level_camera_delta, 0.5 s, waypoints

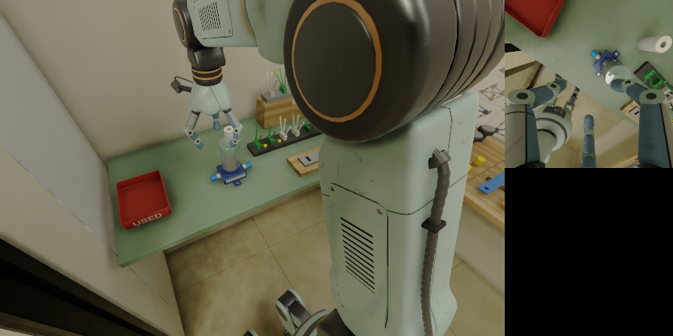R -90 372 453, 0 100 -1, 82 1 57, 75, tips 0 -46 146, 39 23 147, -39 23 147. Camera 583, 0 73 68, 100 0 0

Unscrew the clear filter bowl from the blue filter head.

R519501556499617499502t500499500i502501500m498501500
